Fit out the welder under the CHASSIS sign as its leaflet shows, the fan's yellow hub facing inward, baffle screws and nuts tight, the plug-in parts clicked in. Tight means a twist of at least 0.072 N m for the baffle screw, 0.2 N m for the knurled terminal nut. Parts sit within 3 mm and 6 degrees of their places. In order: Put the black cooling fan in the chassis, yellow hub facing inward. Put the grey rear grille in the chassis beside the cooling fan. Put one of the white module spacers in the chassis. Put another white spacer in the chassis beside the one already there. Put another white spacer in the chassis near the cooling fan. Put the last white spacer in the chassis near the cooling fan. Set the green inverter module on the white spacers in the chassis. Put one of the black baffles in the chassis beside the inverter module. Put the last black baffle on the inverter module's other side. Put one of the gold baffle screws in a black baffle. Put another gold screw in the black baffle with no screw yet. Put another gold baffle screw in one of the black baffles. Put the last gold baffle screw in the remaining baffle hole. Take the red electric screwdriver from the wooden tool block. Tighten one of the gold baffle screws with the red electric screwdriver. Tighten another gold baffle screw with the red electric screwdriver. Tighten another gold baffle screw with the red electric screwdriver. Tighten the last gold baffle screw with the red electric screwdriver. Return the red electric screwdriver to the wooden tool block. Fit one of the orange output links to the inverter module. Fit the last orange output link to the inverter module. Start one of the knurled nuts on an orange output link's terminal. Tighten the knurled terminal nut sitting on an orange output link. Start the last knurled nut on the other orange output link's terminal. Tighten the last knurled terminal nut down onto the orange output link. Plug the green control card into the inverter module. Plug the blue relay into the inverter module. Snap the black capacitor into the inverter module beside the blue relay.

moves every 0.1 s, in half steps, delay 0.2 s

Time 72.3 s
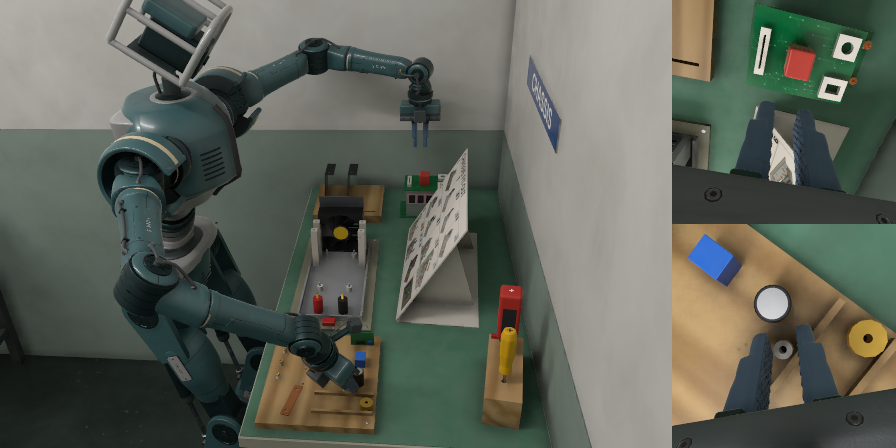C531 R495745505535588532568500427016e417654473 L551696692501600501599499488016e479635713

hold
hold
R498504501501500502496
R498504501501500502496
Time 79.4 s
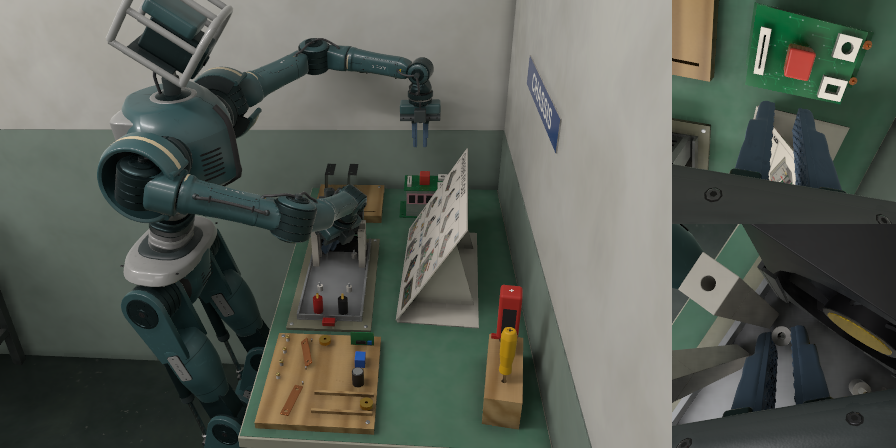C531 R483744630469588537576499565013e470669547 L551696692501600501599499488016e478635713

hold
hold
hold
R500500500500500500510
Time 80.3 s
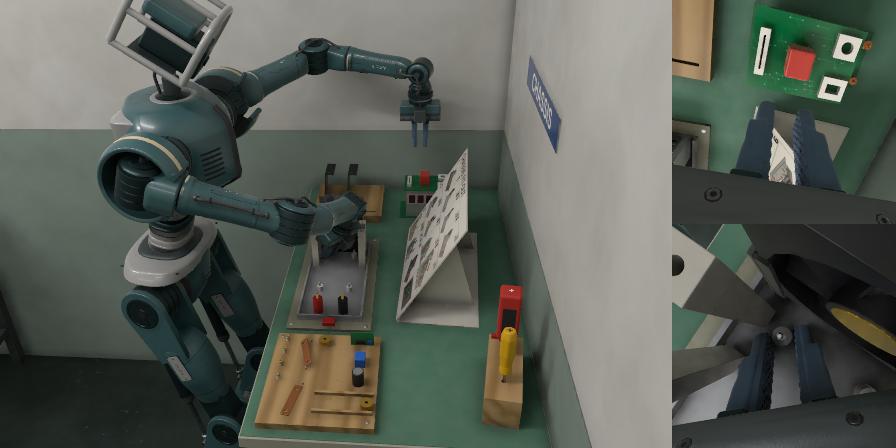C531 R483747630469588537576499565018e470671547 L551696692501600501599499488016e478635713

R503442497 L514556510499500502500
R507426492 L519574514498500501500
R508414488 L521574514
R504406487498502499500e509436469 L518560511
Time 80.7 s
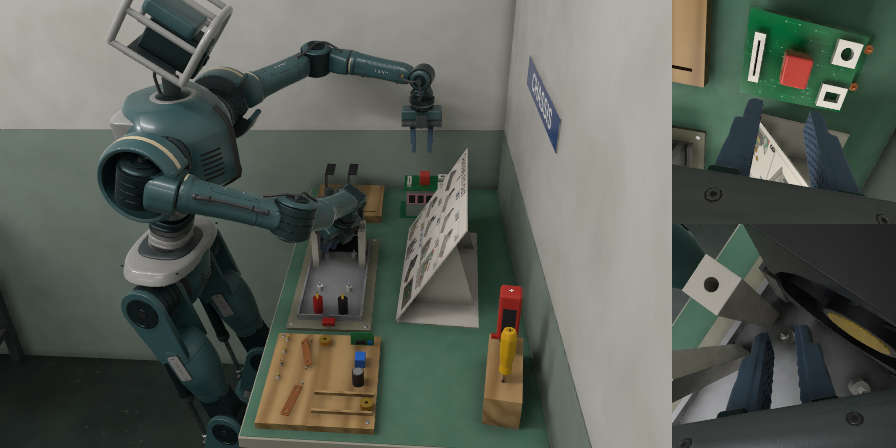C531 R483738630469588537576499565018e471664544 L553705694500600501599500488042e481639710

R494416469494510498500e506432458 L509536505
R486436440490524499500e497432430 L503516503
R480460417485536500500
R477470406482540499500 L500498500
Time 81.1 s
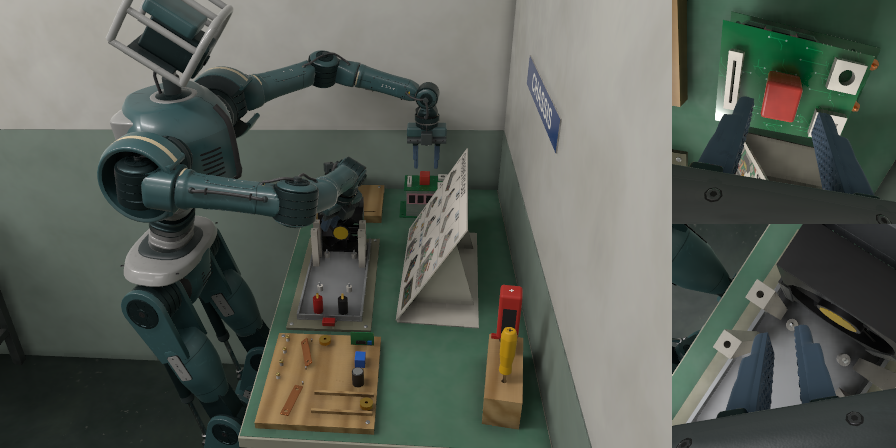C531 R484720624473589536580500560018e473650534 L556716696500600500599500488046e484643707

R476474405482540499500
R475476401482542499500
R475478401482542499500
R475478401480542498500
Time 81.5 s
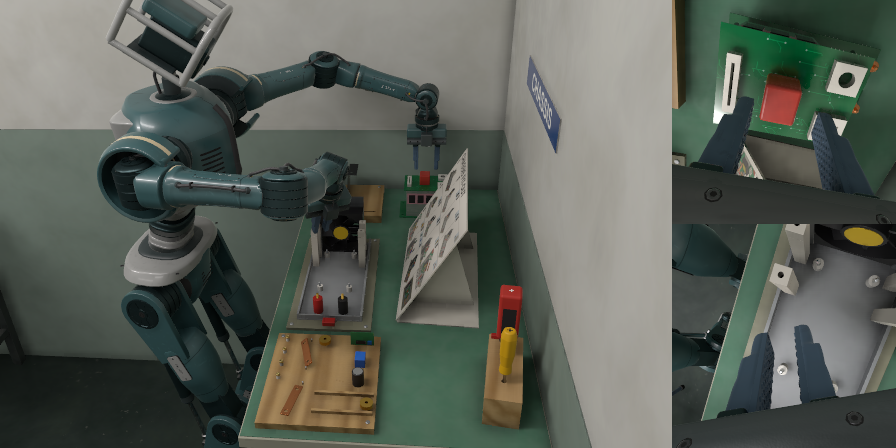C531 R478713604484594531594505534018e467637516 L556716696500600500599500488046e484643708

R475476401480542498500e451444440
R475476399482540499500e444446442
R475476399482540499500e440456443
R475476399479542500500
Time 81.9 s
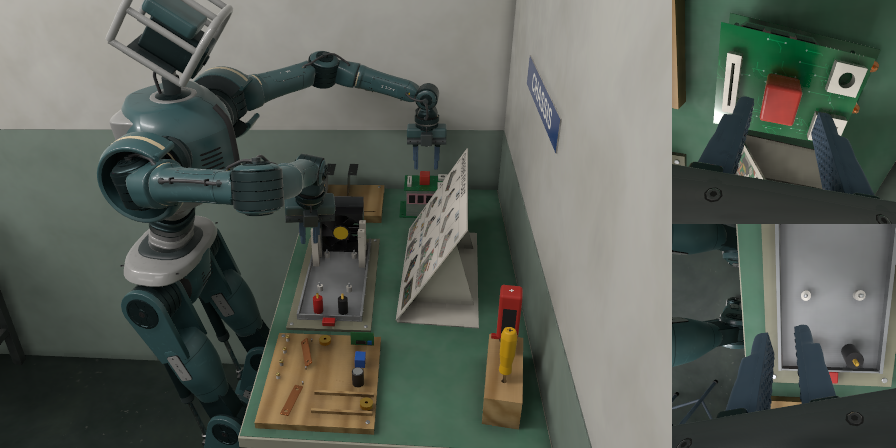C531 R473707583494597522600506502018e456625502 L556716696500600500599500488046e484643708

R473476398479542500500
R473476398482542499500
R476478410484536499500
R483484430485528500500e450484473
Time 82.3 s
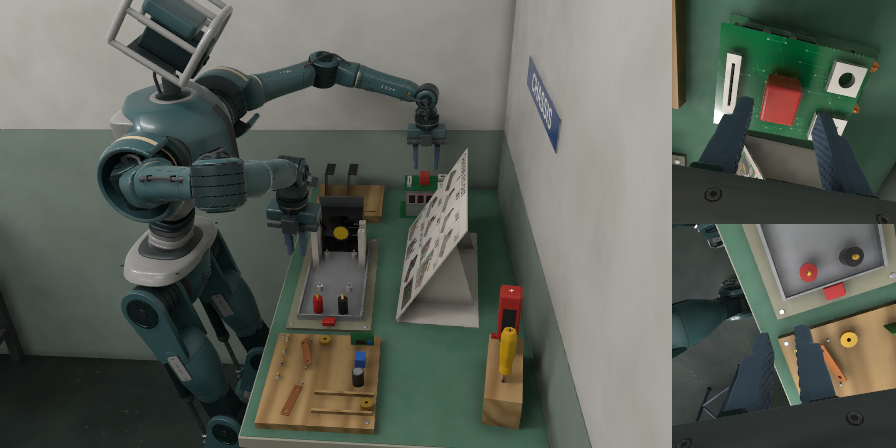C531 R467702561499600509595504471018e440619489 L556716696500600500599500488046e484643708

R490490457489518501500
R495496480
hold
hold
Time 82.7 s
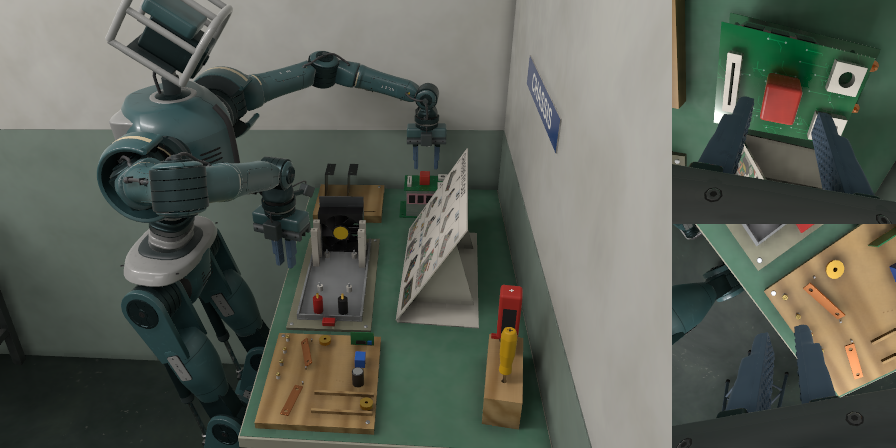C531 R463699549501600501589500453018e432617485 L556716696500600500599500488046e484643708

hold
L498516501499500502500
L496530501
L498538501
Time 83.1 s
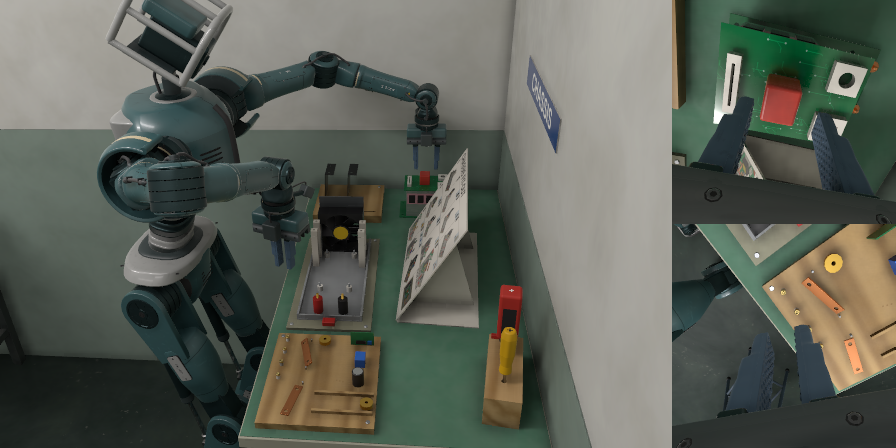C531 R463699548500600501589500454018e433617485 L556717696500600500599500488046e484643707

L498536499
L498534499
L500530500
L500518500
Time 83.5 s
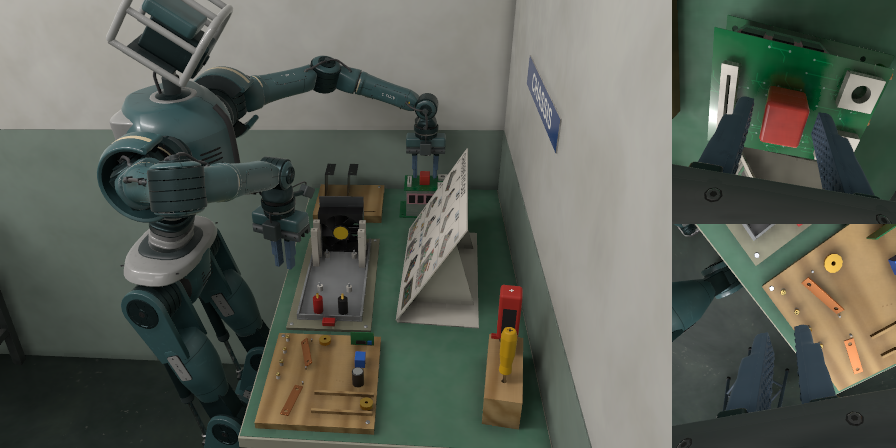C531 R463699548500600501589500454018e433617485 L556725696499600500599501488046e485647706

L500506500
hold
L500500500500500500460
L500500500500500500460
L500500500500500500460
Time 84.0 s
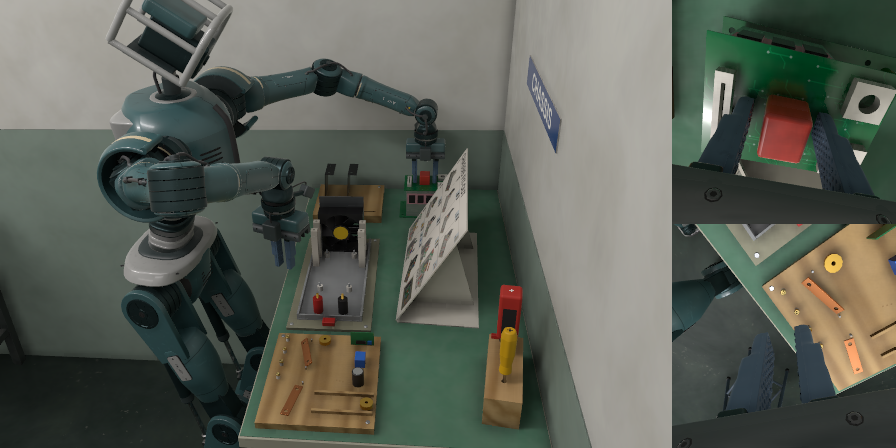C531 R463699548500600501589500454018e433617485 L556728696500600500599500488046e485648706

L500500500500500500465
hold
hold
hold
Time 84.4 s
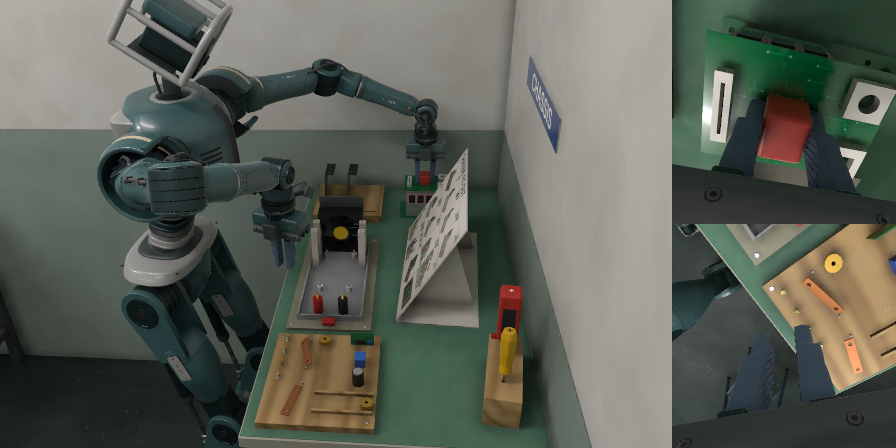C531 R463699548500600501589500454018e433617485 L556728696500600500599500488030e485648706

hold
L498478499
L499456498
L498426493
L492402485
L487390482e479452521
